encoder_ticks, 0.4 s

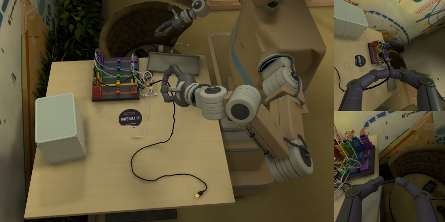R joints 49 65 -70 144 -29 -73 -145, 419 -274 101, 83 5 -55, -11 -96 -24, 22, tips 0 -20 146, 0 19 147. L joints 123 79 -75 114 -60 33 -114, 409 282 398, 50 -72 -48, -19 -64 75, 0, tips 0 6 131, 0 -6 132. Torso joints 400. Base. Camera 429 899 1124, -3 -57 -82, -100 4 1
2601,2792,1257,3682,1715,1214,401,22,0,-20,146,0,19,147,3443,2951,1192,3348,1360,2424,755,0,0,6,131,0,-6,132,400,0,0,2048

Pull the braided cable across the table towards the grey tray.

2623,2796,1228,3683,1730,1213,398,23,0,-20,146,0,20,147,3393,2954,1173,3355,1400,2472,759,0,0,-18,109,0,28,97,400,0,0,2048
